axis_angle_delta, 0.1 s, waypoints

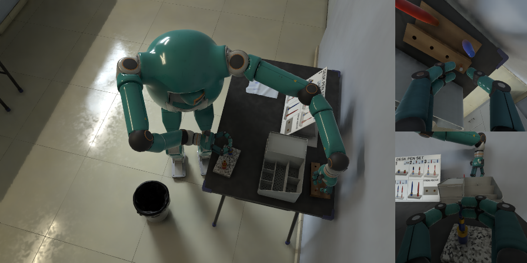R 339 188 840, 27 96 0, 96 -27 1, 2, tips 0 -11 129, 12 8 130, -12 8 130. L 564 540 810, 0 0 -100, 97 24 0, 20, tips 0 19 145, 12 -18 146, -12 -18 146. Base. Camera 1070 -5 2178, -52 3 -85, 9 100 -2

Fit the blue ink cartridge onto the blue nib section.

right position: 0.0 0.0 -0.4; rotation: -0.08 0.59 -0.80 0.8; gripper: 0.0; thumb: 0.0 0.2 -0.1; index: 0.0 -0.2 0.0; middle: 0.0 -0.1 0.0
left position: -0.1 0.0 -0.1; gripper: 2.0; thumb: 0.0 0.0 0.0; index: 0.0 0.0 0.0; middle: 0.0 0.0 0.0
base: 0.0 0.0 0.0
